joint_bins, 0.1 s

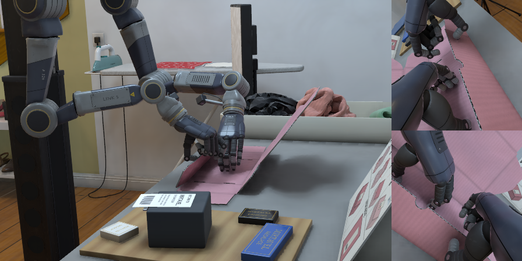R joints 3 -2 -28 98 -13 -56 18, 446 -54 806, 8 2 -100, 98 18 8, 26, tips 15 19 106, 16 76 108, 6 43 74, -10 40 66, -21 39 60. L joints 11 23 -26 69 45 -77 -75, 470 52 777, 1 -1 -100, -12 99 -1, 69, tips 13 -4 124, 21 -89 125, 5 -88 125, -13 -90 121, -27 -90 109. Torso joints 631. Base. Camera 954 -1438 1225, -35 91 -22, 94 35 -4

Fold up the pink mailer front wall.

127 120 128 136 124 128 128 72 128 128 128 128 128 128 128 128 128 128 128 128 128 128 128 128 128 128 128 128 128 128 179 128 128 128 128 128 128 128 128 128 128 128 128 128 128 128 128 128 128 128
